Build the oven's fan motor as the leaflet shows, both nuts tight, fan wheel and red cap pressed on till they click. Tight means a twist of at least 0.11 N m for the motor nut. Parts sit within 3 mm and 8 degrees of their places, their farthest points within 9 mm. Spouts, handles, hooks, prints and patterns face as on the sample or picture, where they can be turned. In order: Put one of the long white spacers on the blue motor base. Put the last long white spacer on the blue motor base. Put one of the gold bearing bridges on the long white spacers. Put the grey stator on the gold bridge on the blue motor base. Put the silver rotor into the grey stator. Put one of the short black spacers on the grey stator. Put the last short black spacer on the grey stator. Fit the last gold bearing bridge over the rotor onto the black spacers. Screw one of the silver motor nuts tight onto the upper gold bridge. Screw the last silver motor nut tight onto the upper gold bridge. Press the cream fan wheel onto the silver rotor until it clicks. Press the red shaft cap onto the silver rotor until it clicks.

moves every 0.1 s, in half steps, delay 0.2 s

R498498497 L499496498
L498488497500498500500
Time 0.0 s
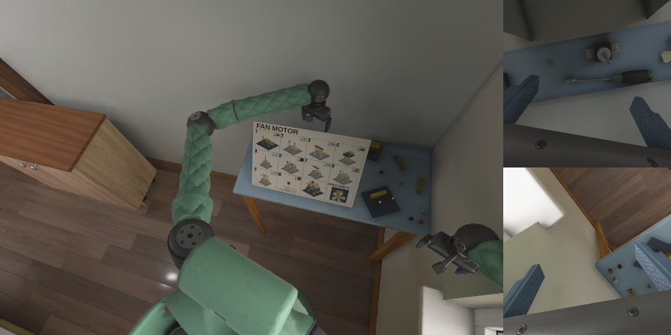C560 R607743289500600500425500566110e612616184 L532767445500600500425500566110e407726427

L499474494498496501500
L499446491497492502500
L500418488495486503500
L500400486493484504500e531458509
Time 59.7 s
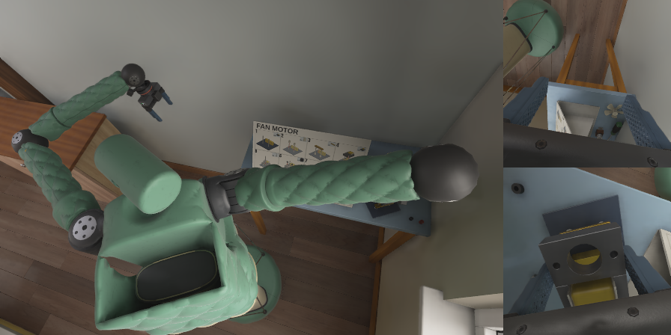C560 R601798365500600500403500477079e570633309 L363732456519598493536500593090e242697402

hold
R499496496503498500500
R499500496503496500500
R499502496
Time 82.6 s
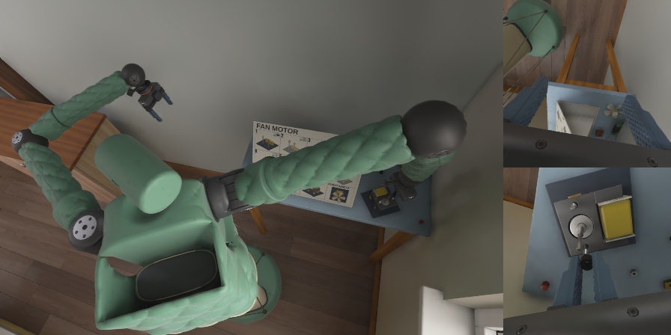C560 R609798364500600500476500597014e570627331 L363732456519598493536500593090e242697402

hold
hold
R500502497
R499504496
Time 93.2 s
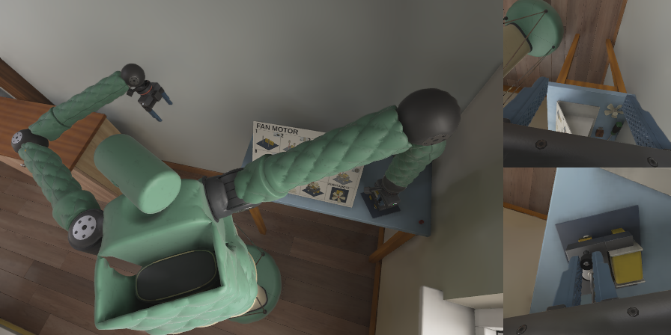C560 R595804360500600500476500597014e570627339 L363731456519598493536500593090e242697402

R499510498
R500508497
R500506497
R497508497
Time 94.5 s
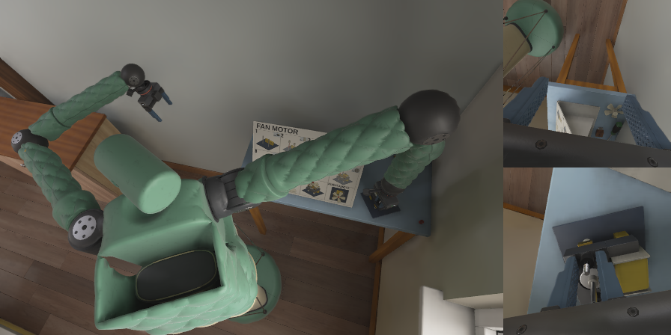C560 R595809360500600500476500597022e572631341 L363731456519598493536500593090e242697402

R497436497
R500412497e457438468
R500404497
R500414503500500500540
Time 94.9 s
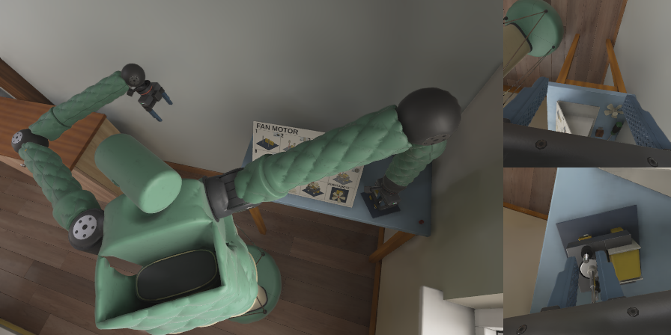C560 R595800361500600500476500597022e569626338 L363732456519598493536500593090e241697402

R511438517500500500540
R526470533500500500540
R542500556501498502540
R552524571501498502540
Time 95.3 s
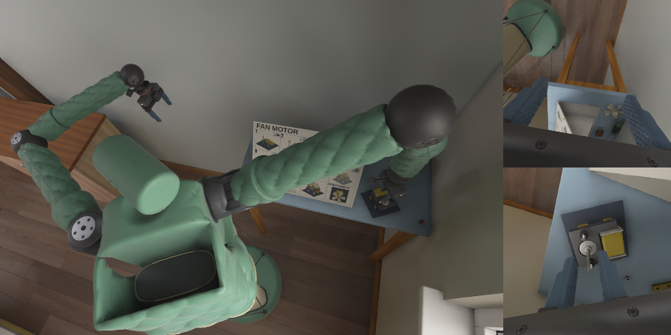C560 R596784363500600500476500597037e559614330 L362731456519598493536500593090e242697402

R555534577500498500533
R554534580e539552564
R554530580e539556561
R553530578502498499500e540562553
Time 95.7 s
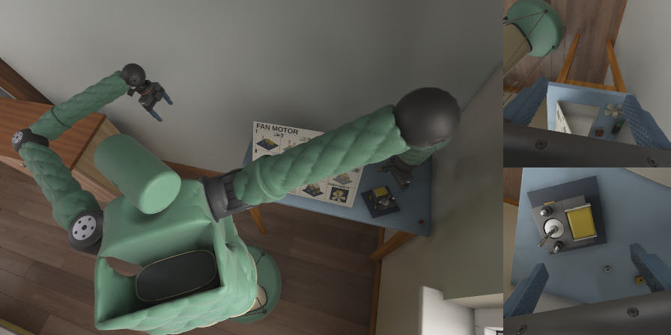C560 R607790378499600500475500597099e566621334 L364731456519598493536500593090e242697402

R554530580
R556534578502498499500
R558534582
R557534580500498500500
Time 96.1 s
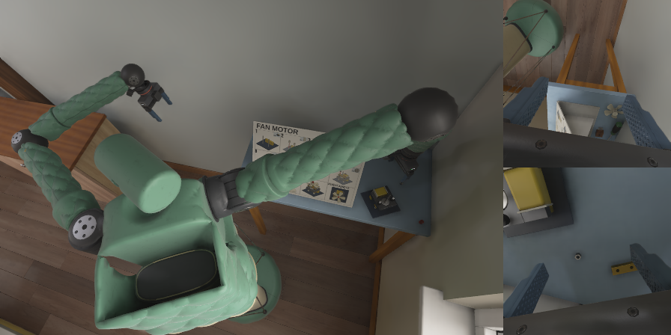C560 R619797396500600500474500597099e573633344 L363731456519598493536500593090e241697402

R555532577
R547532565502498499500
R532538544
R515542524
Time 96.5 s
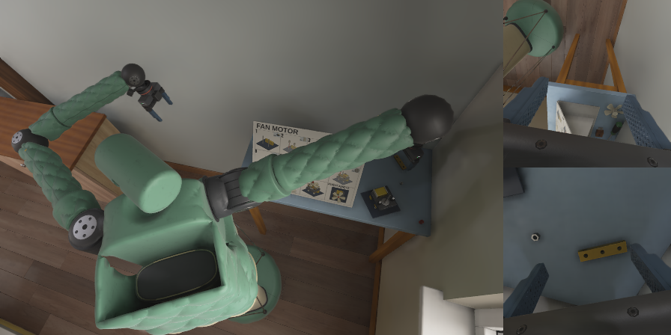C560 R631805413499600500473500596099e580648352 L363731456519598493536500593090e242697402

R505534506
R500524500e508534525
R500508497
hold
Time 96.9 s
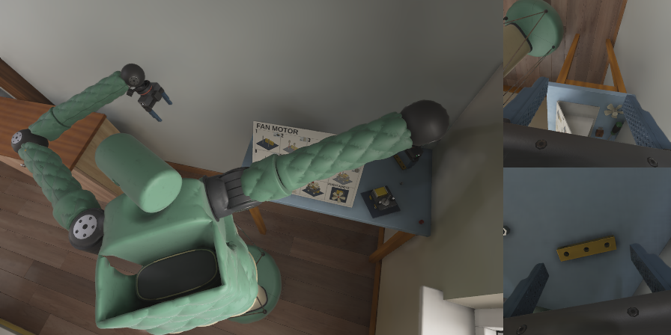C560 R635814418500600500472500596099e584658357 L363731456519598493536500593090e241697401

hold
hold
R499508496500498500500
R499520496
R497532497
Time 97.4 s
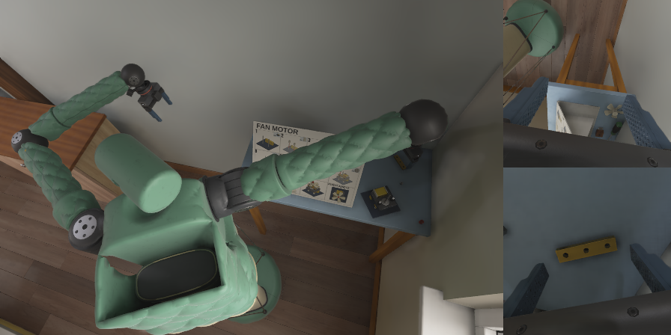C560 R635814418500600500472500596099e584659358 L363731456519598493536500593090e241697401

R497534497
R497528497
R500516497
R500504497
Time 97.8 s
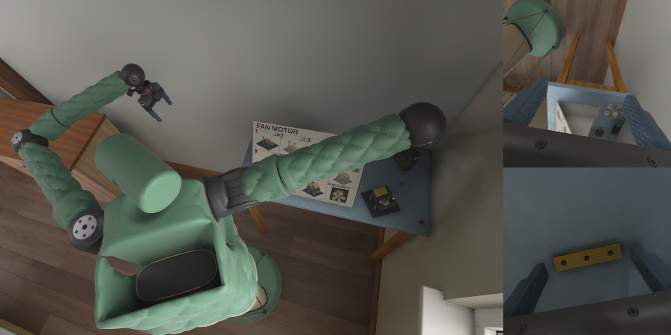C560 R634821418500600500471500596099e585664359 L363731456519598493536500593090e241697402

hold
hold
R497496497500498500479
hold
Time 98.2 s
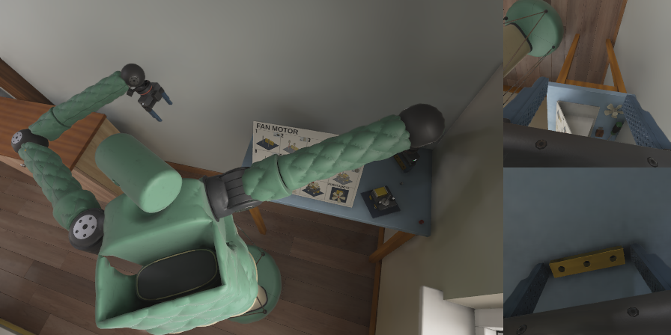C560 R635824418500600500471500596099e585666360 L363731456519598493536500593090e241697401

R499498498500500500500
hold
hold
hold
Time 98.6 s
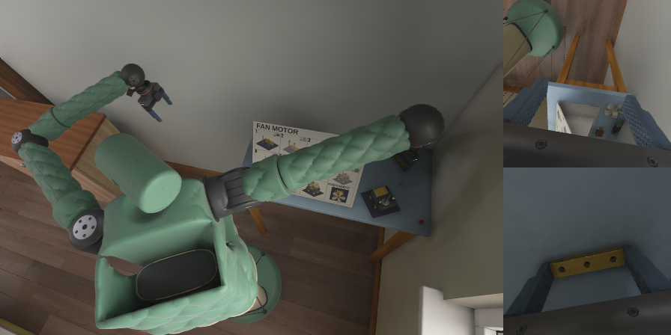C560 R634824418500600500471500596083e586666360 L363731456519598493536500593090e241697401

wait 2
R497484497500496500500
R498470494500490500500
R494452487500480500500
R488440476500470500500
R476442463500464500500
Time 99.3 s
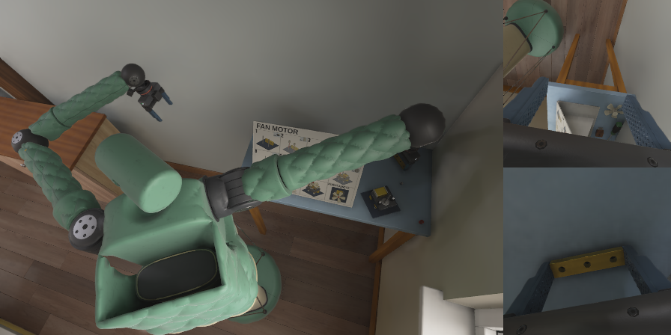C560 R634821417500600500468500595083e585664359 L363732456519598493536500593090e241697401

R472450451500462500500
R466456445500460500500
R468462443500462500500
R467462442500462500500
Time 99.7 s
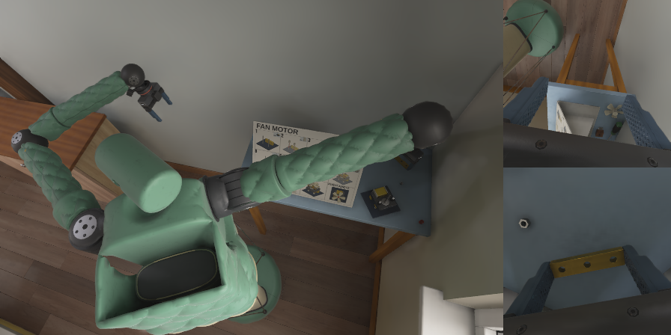C560 R630811411500600500446500584083e583653351 L363731456519598493536500593090e241697401

R467462442500462503500e486466462
R464460442500460503500e485466460
R465462443500462500500e485468458
R465462440500462500500
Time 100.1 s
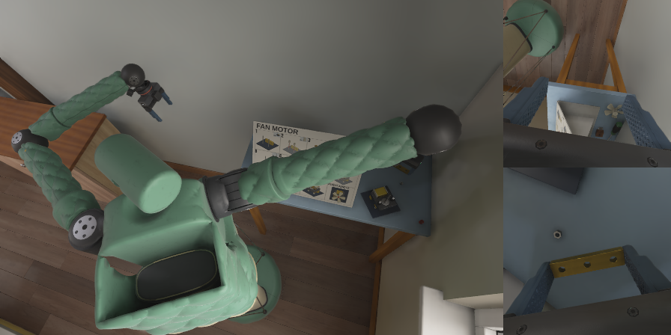C560 R624803399500600500424500565083e579644341 L363731456519598493536500593090e241697402

R465462440500460500500
R465462440500460500500
R465460443500460500500
R465462443498462501500
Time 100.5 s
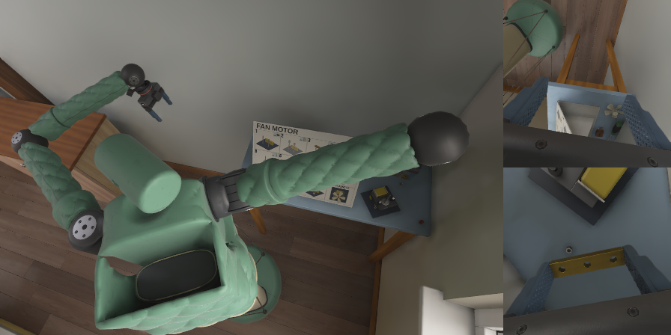C560 R617796387500600500409500541083e575636329 L363731456519598493536500593090e241697402

R466462445500462500500
R467462442500462500500
R465462440500462500500e471478444
R468466446500466503500e474482451
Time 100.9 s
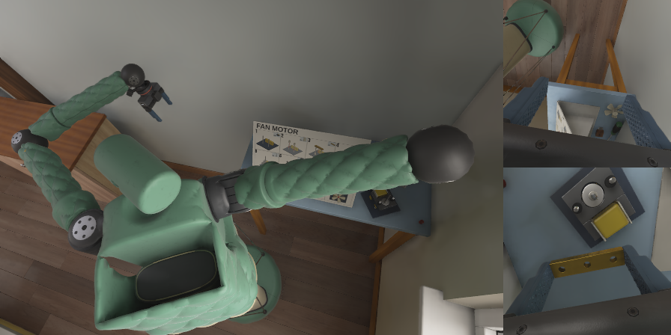C560 R609789376500600500401500514083e569629316 L363731456519598493536500593090e242697402

R472474451498468501500e478488456
R480494467500474500500e494502474
R488514479500478500500e507512496
R494522490500486500500
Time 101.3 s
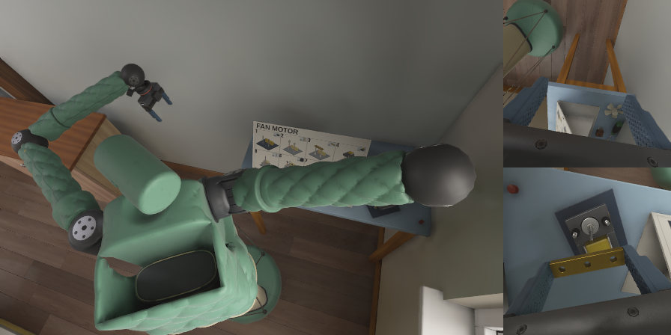C560 R603782365500600500401500488083e562624303 L363731456519598493536500593090e242697402

R497520497500492500500
hold
hold
hold
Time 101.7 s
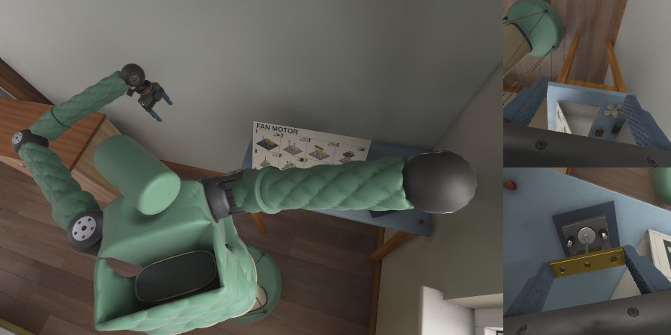C560 R602786362500600500403500476083e564627302 L363731456519598493536500593090e242697402

hold
hold
R500498497
hold
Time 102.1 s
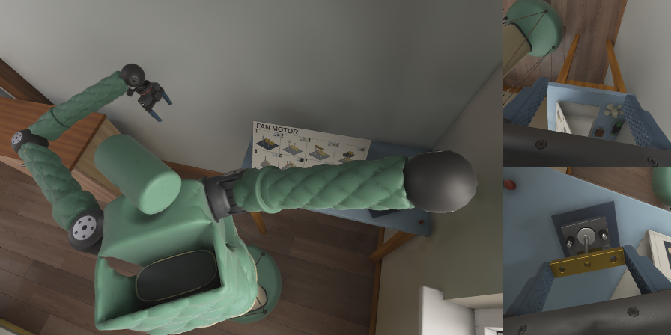C560 R601786362500600500403500476083e563626302 L363731456519598493536500593090e242697402

R500500497
hold
hold
hold
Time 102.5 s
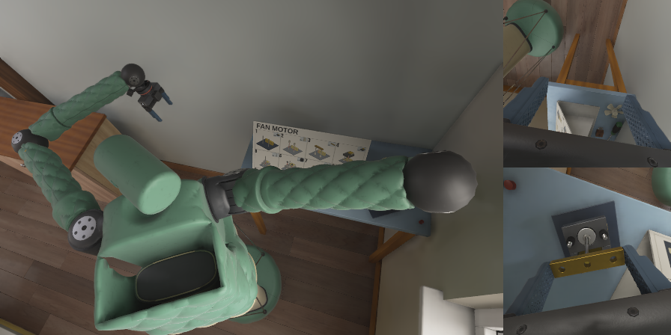C560 R602787362500600500403500476083e564627302 L363731456519598493536500593090e242697402

hold
R500500497
R500504497500498500500
R499506498
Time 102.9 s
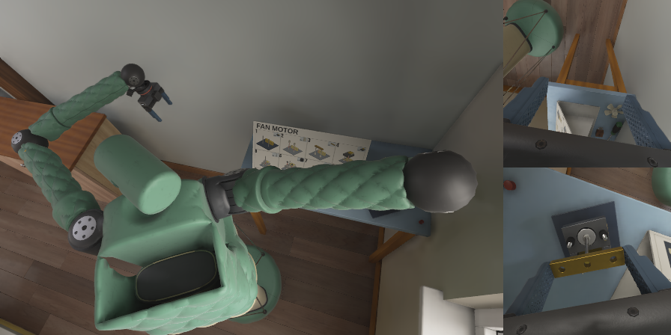C560 R601787362500600500403500476083e564627302 L363731456519598493536500593090e242697402

R497506497
R497506497
R497506497
R499504498
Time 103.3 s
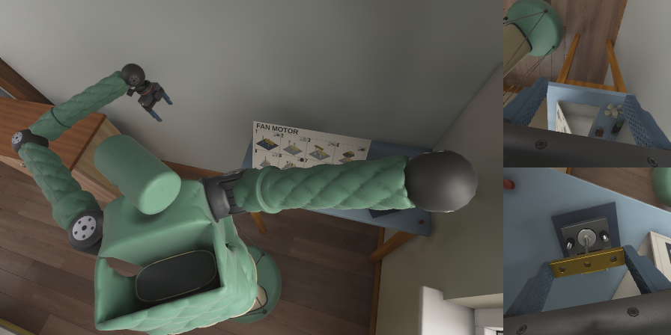C560 R602789362500600500403500475083e565628303 L363731456519598493536500593090e242697402

R499504498
R500504497
R499502496
hold
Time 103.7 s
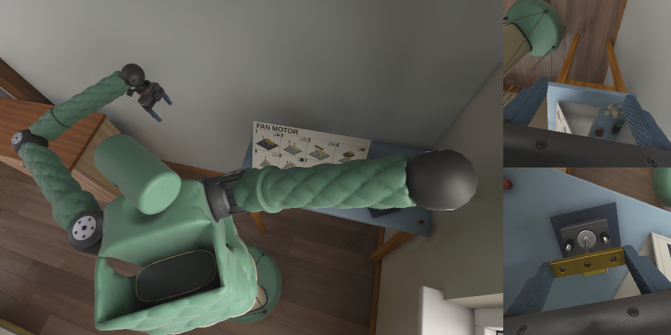C560 R601790362500600500403500475083e566629304 L363731456519598493536500593090e242697402

hold
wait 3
R497496497
hold
R497494497
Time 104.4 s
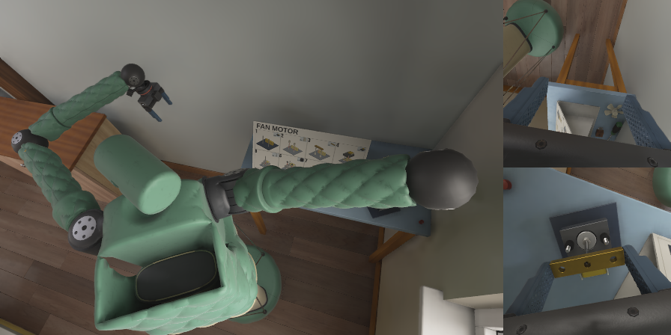C560 R601791362500600500403500475083e566629304 L363731456519598493536500593090e242697402

hold
R497496497
R497498497
R499504498
R499512498
R499522498
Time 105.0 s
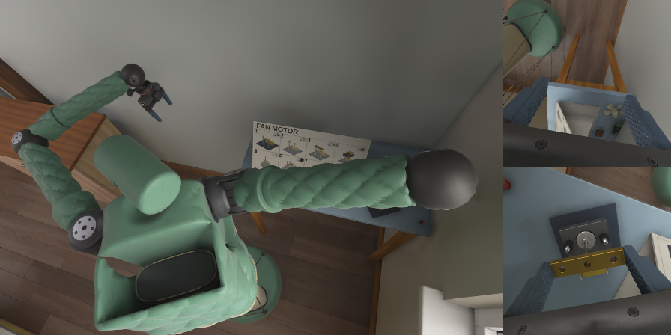C560 R601791362500600500403500475083e566629304 L363731456519598493536500593090e242697402

R499528496
R499524496
R497512497
R497502497
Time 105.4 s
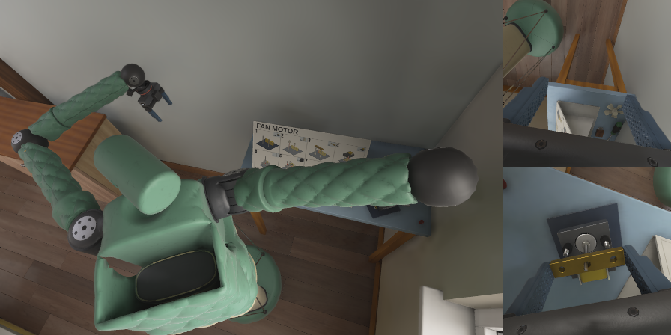C560 R601796362500600500403500475083e568632307 L363731456519598493536500593090e242697402

hold
hold
hold
R499498498
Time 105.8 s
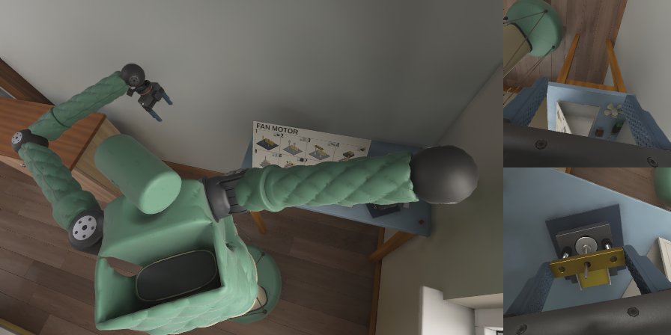C560 R601798362500600500403500475083e569633308 L363731456519598493536500593090e242697402

R499502498
R499504498
R499506498
R497506497
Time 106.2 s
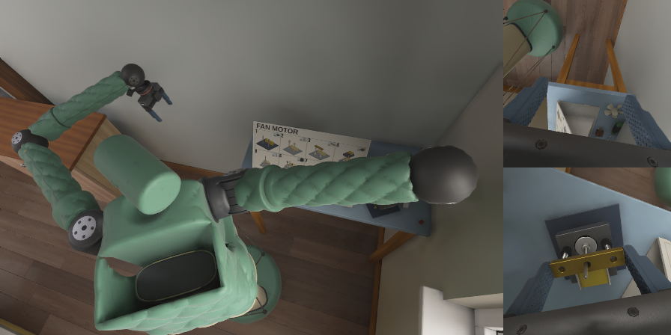C560 R601798362500600500403500475083e570633308 L363731456519598493536500593090e242697402

R499506496
R497496497
hold
hold
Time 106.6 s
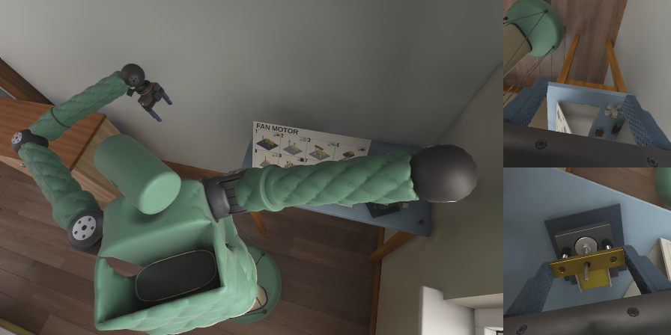C560 R601799362500600500403500475083e570634309 L363731456519598493536500593090e242697402

hold
hold
hold
hold
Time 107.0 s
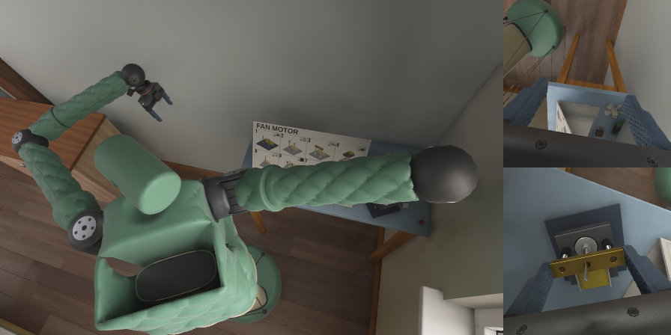C560 R601799362500600500403500475083e570634309 L363731456519598493536500593090e242697402

R499498496
R500500497
hold
R499498498
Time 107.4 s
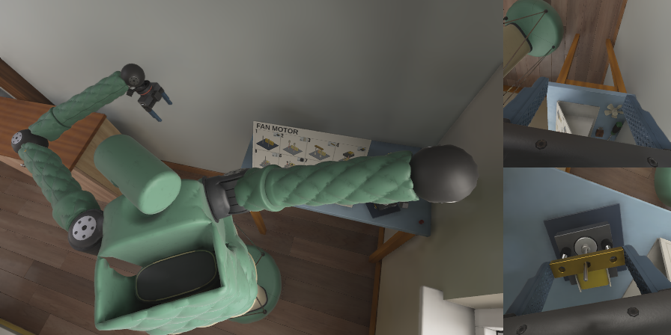C560 R601799362500600500403500475083e570634309 L363731456519598493536500593090e242697402

R496500498
hold
R496498495
hold
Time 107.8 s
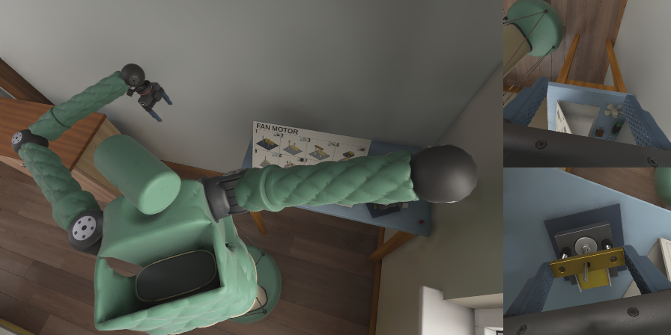C560 R601799362500600500403500475083e570634309 L363731456519598493536500593090e242697402

R499500496
hold
hold
R499502498
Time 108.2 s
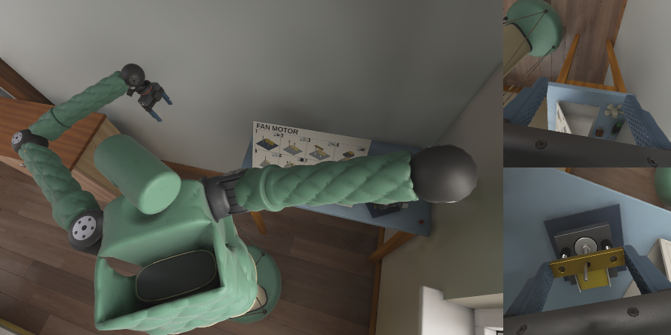C560 R601799362500600500403500475083e570634309 L363731456519598493536500593090e242697402

R499506498
R497510497
R499496498
hold
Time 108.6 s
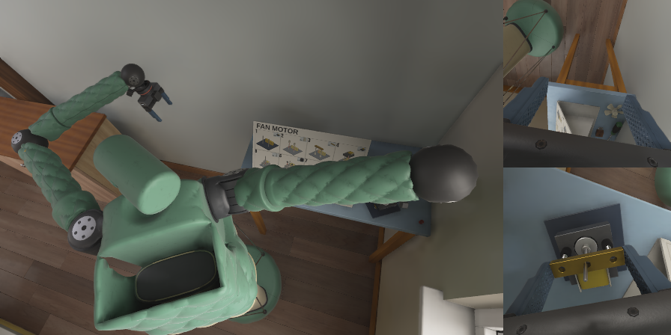C560 R601799362500600500403500475083e570634309 L363731456519598493536500593090e242697402

R500498497
hold
hold
hold
